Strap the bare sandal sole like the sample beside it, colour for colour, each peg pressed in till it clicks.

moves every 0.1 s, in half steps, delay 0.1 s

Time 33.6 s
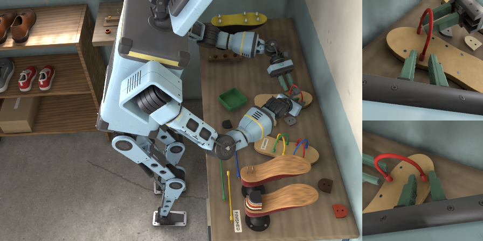C549 R605849567564550558566502425023e510820487 L597847586529542414405500468023e505817649

R455412463518516534500 L504396487
R460412469524522543509 L510396470498502500510
R458422471524526549500 L515394464500500500500
R456436471524528549500 L513398462502500500500
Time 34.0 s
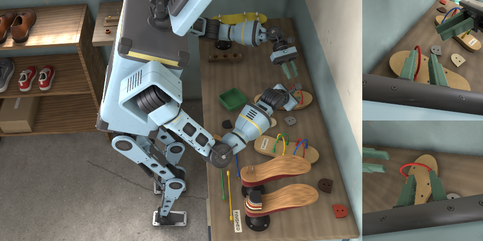C549 R594829558556559558548533419032e508821479 L599821581529543414405500468033e509810654

R452450468523530550500 L504394471510500497500
R445464465523530550500 L492398485519500493500
R441476461521532550500 L470426514535500487500
R438486460519534550500 L445460541546500484500
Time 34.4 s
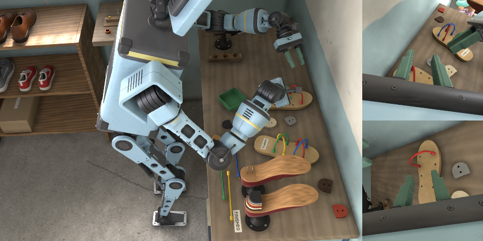C549 R584820552547567557517556419032e507821478 L598802578531551420405507468033e515802655

R436492460516534548500 L427492560552500483500e476472568
R434496458516534548500 L418514567555500485500
R432502454514536549500 L412532568555502487500
R431502452512536549500e477508477 L412536570553504487500
